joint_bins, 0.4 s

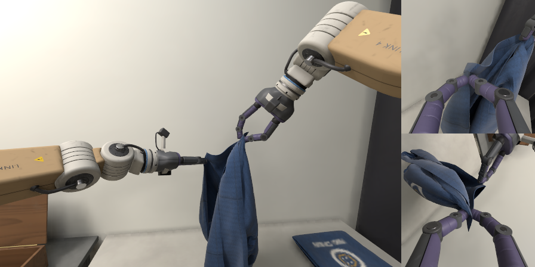R joints 143 6 -135 34 -57 69 90, 559 -175 552, 46 45 -76, 43 64 64, 0, tips 0 -7 147, 0 9 148. L joints 120 13 -121 71 6 12 -128, 603 -58 469, 49 -85 -20, -79 -53 32, 0, tips 0 8 148, 0 -7 148. Torso joints 505. Base. Head -6 9. Camera 115 -10 633, 98 -10 -16, -10 -100 0

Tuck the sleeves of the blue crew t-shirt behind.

125 146 173 158 99 82 115 0 128 128 128 128 128 128 147 132 129 141 115 116 132 0 128 128 128 128 128 128 128 128 128 128 128 128
